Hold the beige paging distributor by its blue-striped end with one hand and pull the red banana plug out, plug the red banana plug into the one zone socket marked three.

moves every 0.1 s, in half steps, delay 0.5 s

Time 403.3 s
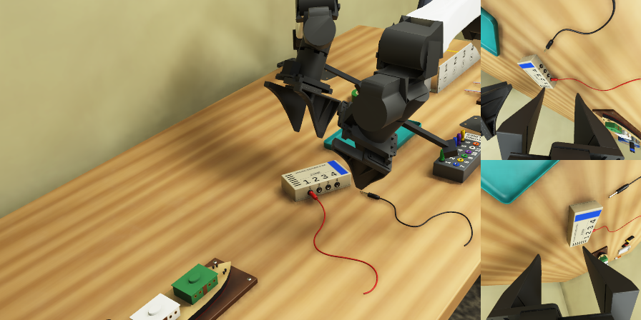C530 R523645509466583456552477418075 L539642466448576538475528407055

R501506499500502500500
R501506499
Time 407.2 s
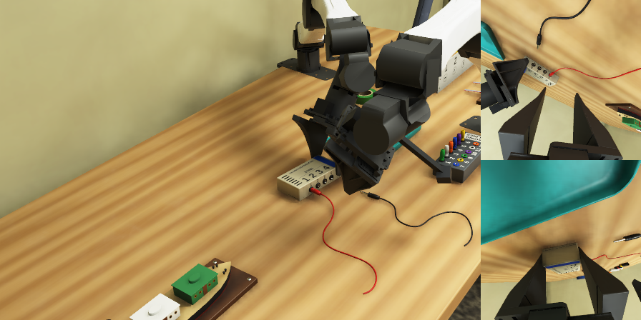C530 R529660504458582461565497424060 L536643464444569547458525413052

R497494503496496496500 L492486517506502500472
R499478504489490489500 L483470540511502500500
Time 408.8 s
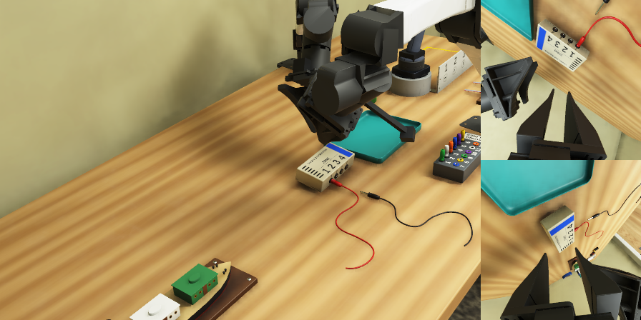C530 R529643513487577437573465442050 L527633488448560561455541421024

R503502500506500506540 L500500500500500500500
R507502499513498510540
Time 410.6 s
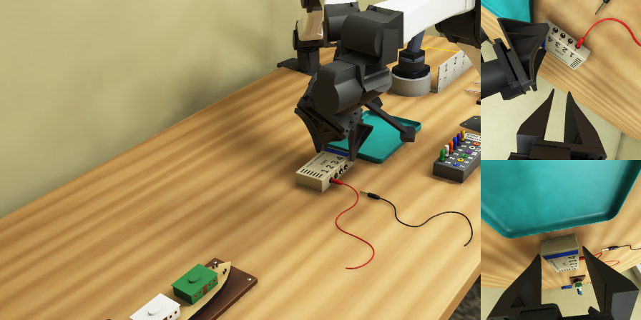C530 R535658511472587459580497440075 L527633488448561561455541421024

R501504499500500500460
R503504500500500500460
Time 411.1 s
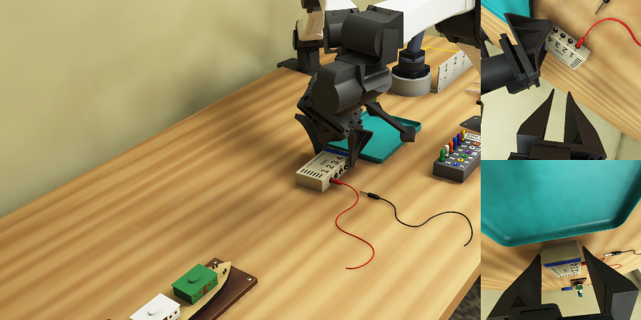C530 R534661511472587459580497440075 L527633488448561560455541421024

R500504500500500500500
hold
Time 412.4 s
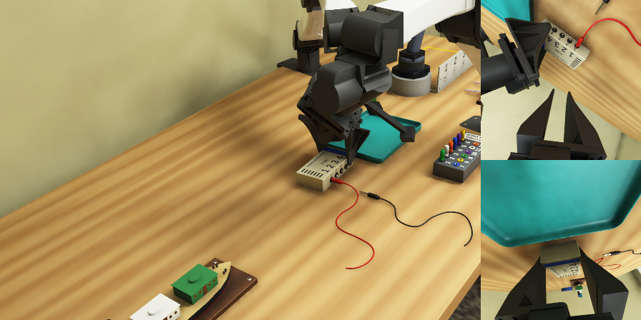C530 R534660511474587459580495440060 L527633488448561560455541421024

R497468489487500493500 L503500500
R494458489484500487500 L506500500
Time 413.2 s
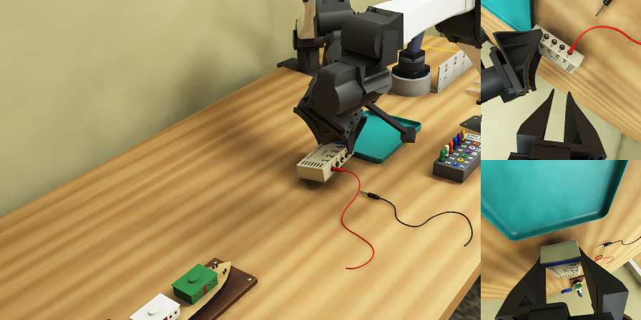C530 R535655512483587454579483441060 L527634488449561561455541421024

R496472490489502494500 L504498499
hold
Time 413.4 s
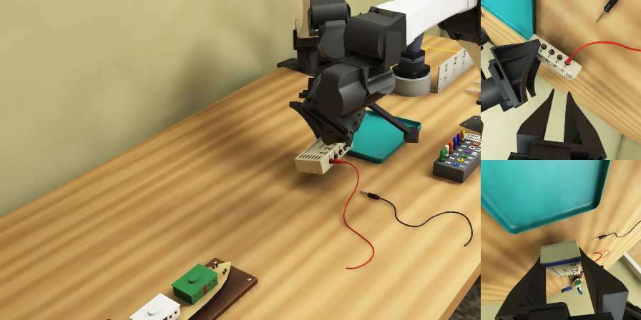C530 R534649512489585449577475441060 L529634488448561560455541421024

hold
hold
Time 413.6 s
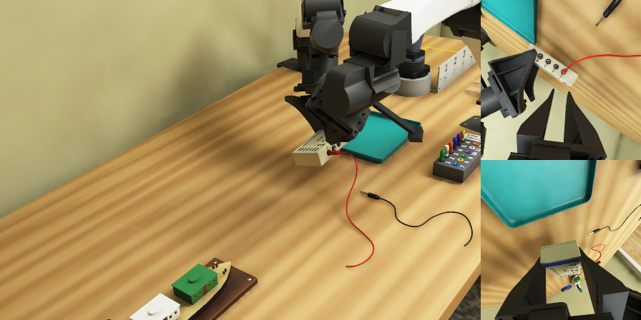C530 R534647512493584446576470442060 L530634488448561560456541420024

hold
L506510503500498503500
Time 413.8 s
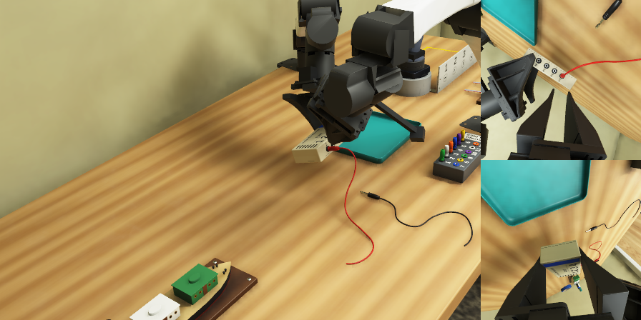C530 R533646512495583445575466443060 L531634488448561560456541420024

L510522507
L510530513501496501500
L504526513503494503500
L503522511503494503500
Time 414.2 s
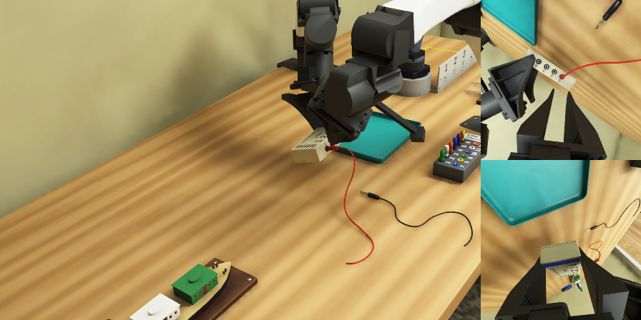C530 R533646513495583445574466442060 L531634489448561560456541420024

L499516510503496503500
L499510507
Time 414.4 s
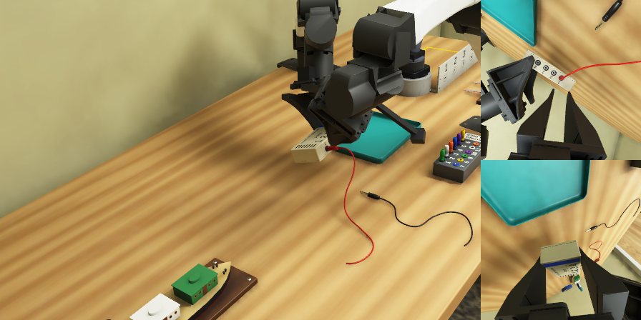C530 R533646513495583445574466442060 L532636489447560560456541420024

L497506506501498501500
hold
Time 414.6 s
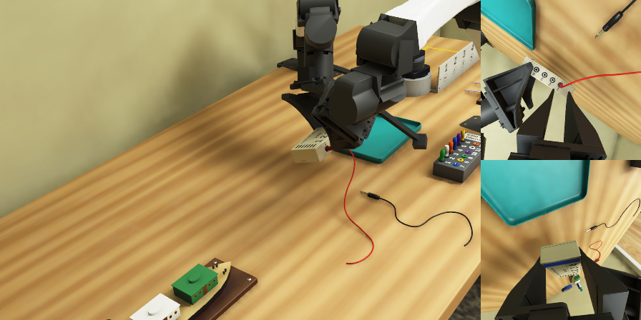C530 R533646513495583445574466442060 L532639490446560560457541420024

L499498504
L499496504501500501500
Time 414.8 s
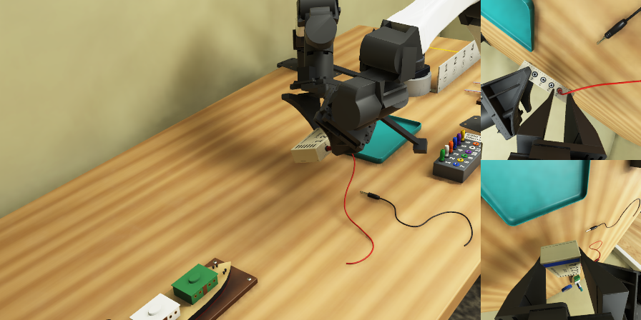C530 R533646513495583445574466442060 L532641491445559559458542419024

L499496504501500501476
hold
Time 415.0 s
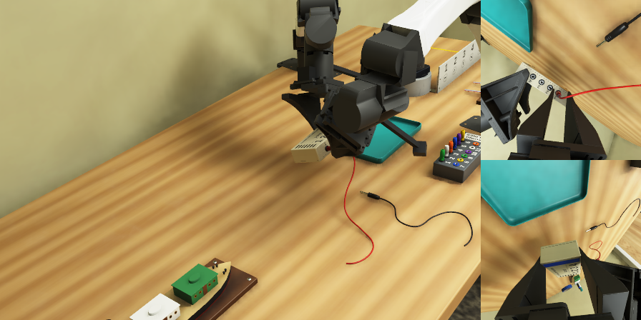C530 R533646513495583445574466442060 L532643492444558559459542419024

hold
hold
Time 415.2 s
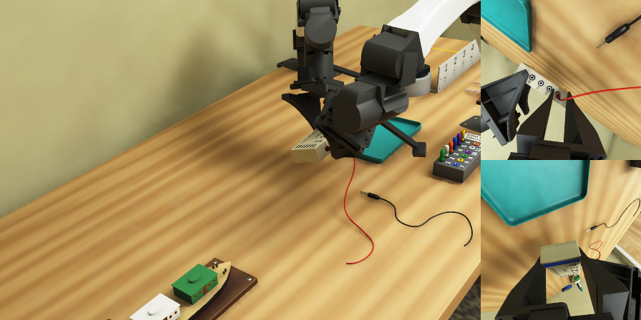C530 R533646513495583445574466442060 L532643492444558559459542419024

hold
hold
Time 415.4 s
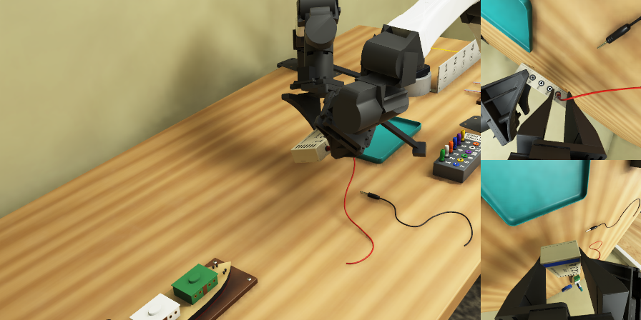C530 R533646513495583445574466442060 L532643492444558559459543419011

hold
hold
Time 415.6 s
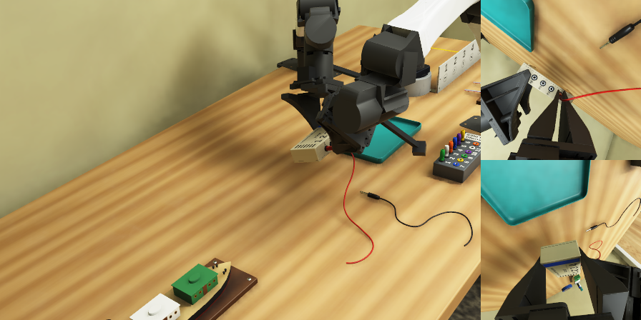C530 R532646513494583445574467442060 L533643492444558559460543419007

R480492506500506503500 L506500491497498497500
R459506522509512508500 L514500483496496496500
R447518537517516511500 L521500481494496494500
R434528550523520514500 L525500477494494492500
R427532557526524517500 L529500473493494490500
R422534560528524517500 L531498471493492490500
R420536562530524518500 L531498469
R420536562530524518500 L531498469
R440528547
L513494490
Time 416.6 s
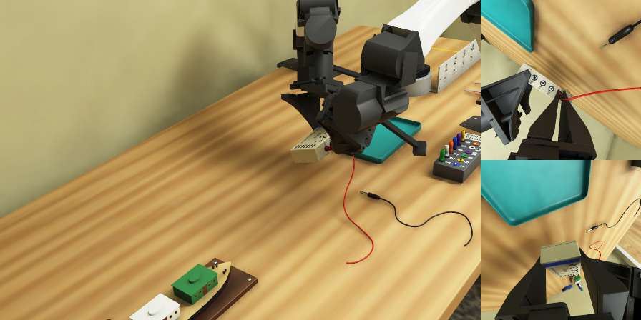C530 R532647513494584446574467441060 L533643492444558559460543419007

hold
hold
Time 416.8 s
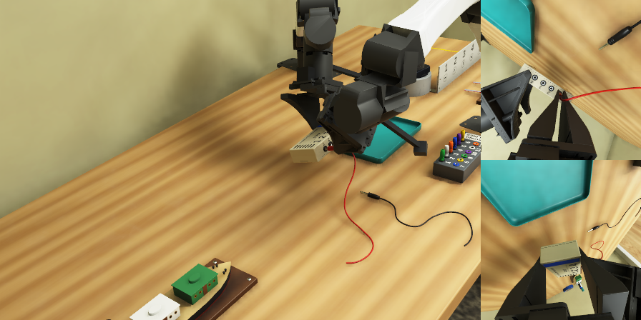C530 R529648516491586449573471438060 L534643491444559558461543419007

hold
hold
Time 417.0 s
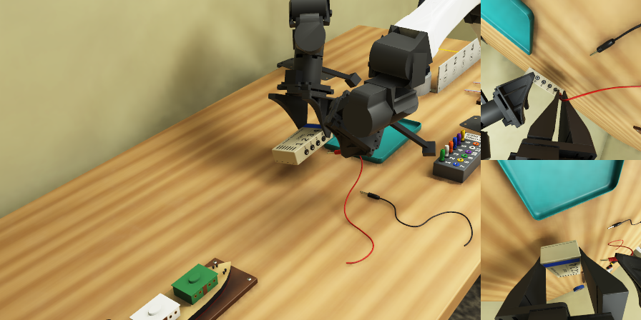C530 R522651521483589457569480431060 L537643488444561556465544417007

R517482483490496499500 L519484515496502501500
R534470466482492493500 L533478532499504504500
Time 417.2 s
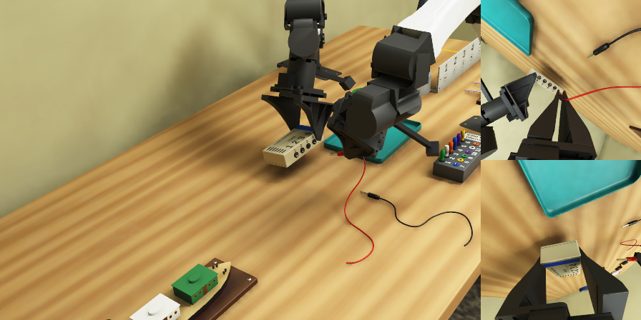C530 R522652522482590459569482430060 L537643488444561556465544418007

R548456451476486490500 L534482539500504506500
R549448450473486490500 L520492537501504507500
R539448454474488492500 L510498524501502504500
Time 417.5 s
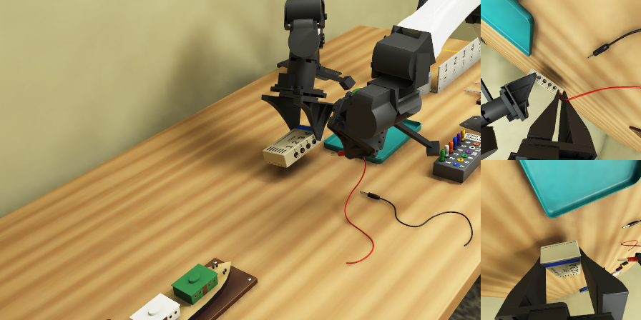C530 R522652522483590459569482430060 L537643488445561556465544417007

R526458464480492495500 L500500517503502503500
R514468477486496497500
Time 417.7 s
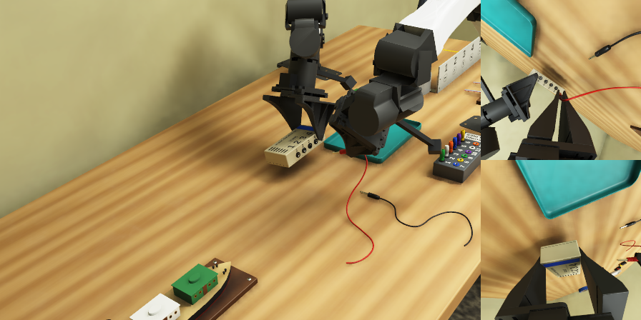C530 R525651519486588455571478433060 L540641491444561557463543418007

hold
hold
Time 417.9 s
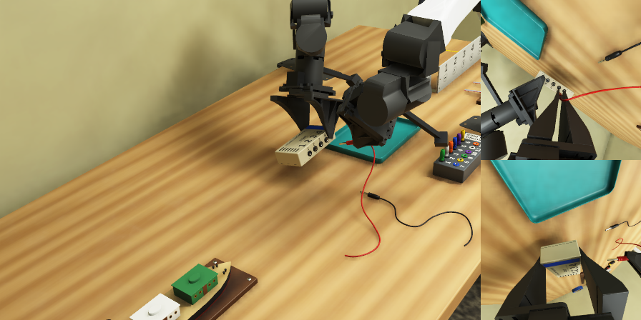C530 R530648516491586450573471438060 L542641494444559558461542418007

hold
hold
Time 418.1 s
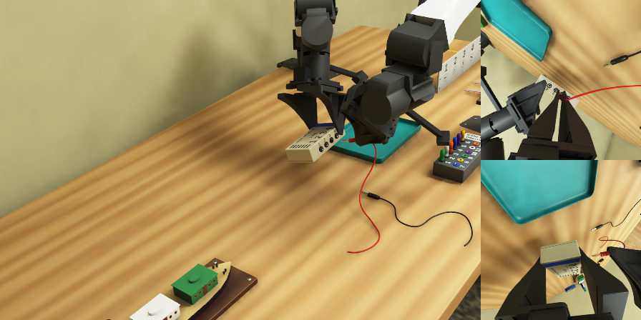C530 R533646513495584446574467441060 L543641496444559558460543419007

hold
hold
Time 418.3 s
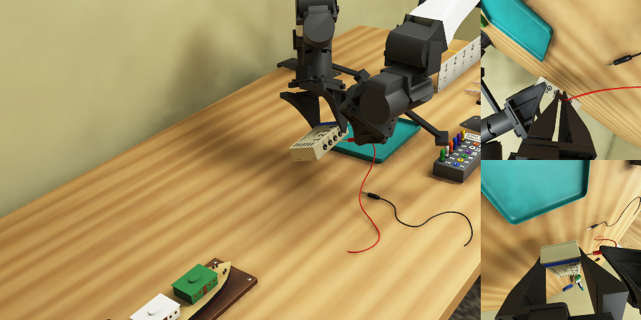C530 R533645513495583445574466442060 L543641496444558559460543419007

L493494507500502503500
L489490511499502504500
L490490510
L493492507497502503500
hold
L497496503
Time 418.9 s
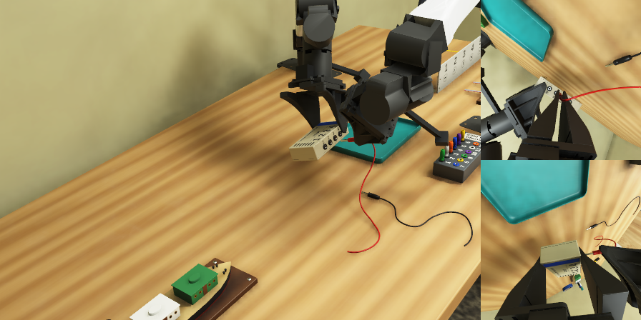C530 R533645513495583445574466442060 L543641496444558559460543419007

hold
hold
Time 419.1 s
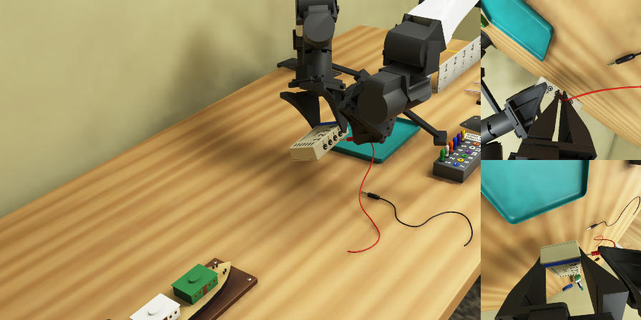C530 R533645513495583445574466442060 L542640497444558559459542419007

hold
L497496500
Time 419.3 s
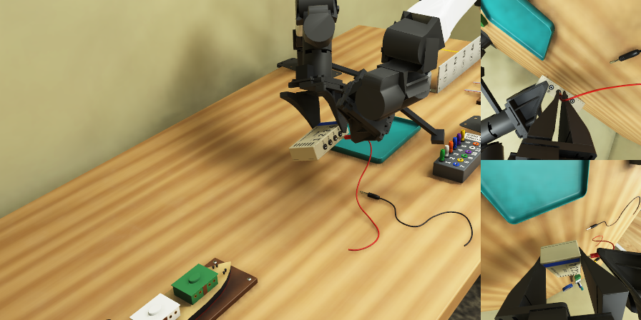C530 R533645513495583445574466442060 L541640498444558559458542419007

L494496500
L493496501499502504500
L492498503
R503478486 L492498503497502503500
R504478484490498499500 L492500506
R508474483489496497500 L492500506500502503500
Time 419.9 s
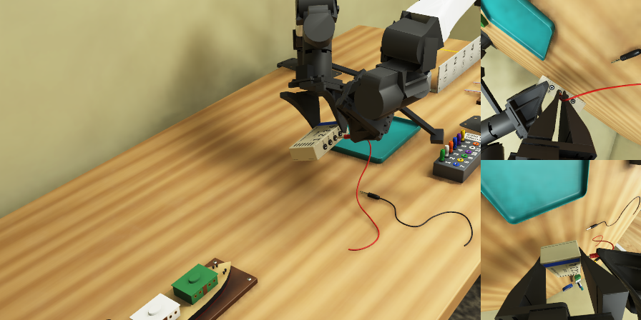C530 R533645513495583445574466442060 L541640498444558559458542419007

R514472480486496497500 L490498507
R511474483
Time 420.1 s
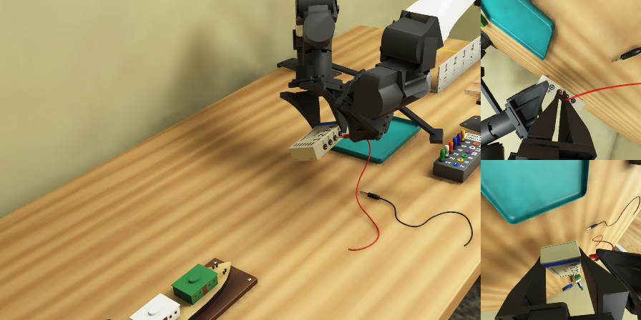C530 R533645513495583445574466442060 L541640498444558559457541419007

R511474483
hold
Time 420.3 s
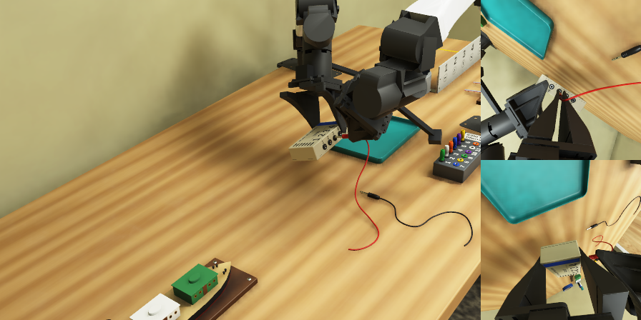C530 R533645513495583445574466442060 L540640498444558559457540419007

hold
hold
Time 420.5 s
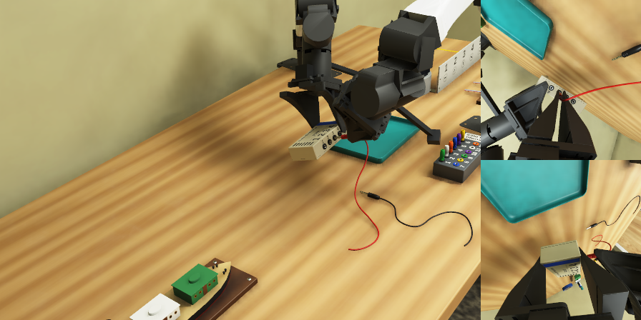C530 R533645512496583444574465443060 L540640498444558559457540419007

R536450466477490492500 L482496519503504506500
R560428450467484485500 L472496529506506508500
